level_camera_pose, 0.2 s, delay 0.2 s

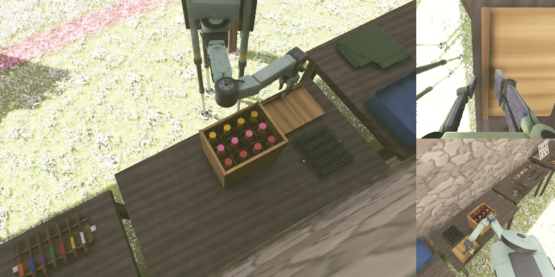R 337 1043 710, 0 100 0, 46 0 -89, 37. Base. Camera 1860, -6 92 39, 100 6 0
R584761428500600500546500411037 B500500500

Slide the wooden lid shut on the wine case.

R584769428
